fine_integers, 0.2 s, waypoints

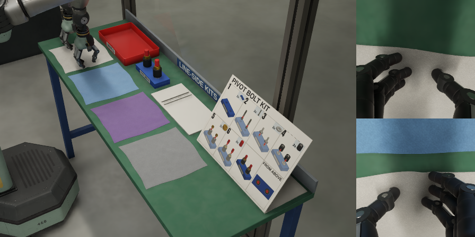R 438 -60 19, 0 0 -100, -100 2 0, 44, tips 0 -34 145, 23 28 147, 0 28 147, -23 15 147. L 444 128 19, -1 0 -100, 100 -1 -1, 30, tips 0 34 145, 23 -29 147, 0 -14 147, -23 -24 147. Base. Camera -166 -1887 1224, 40 65 -64, 85 -52 0
43813,-5955,1874,21984,-22425,-84,4424,0,-3407,14527,2303,2816,14697,0,2787,14704,-2303,1525,14721,44405,12834,1878,-22213,-22091,93,3025,0,3443,14541,2303,-2928,14708,0,-1352,14684,-2303,-2352,14724,0,0,0

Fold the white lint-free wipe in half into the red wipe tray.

44051,-5975,1589,22039,-22490,-16,4315,0,-3324,14511,2303,2739,14687,0,2742,14705,-2303,825,14720,44522,12851,1604,-22196,-22115,28,2378,0,3346,14536,2303,-2859,14710,0,-752,14684,-2303,-2166,14725,2,-13,-1
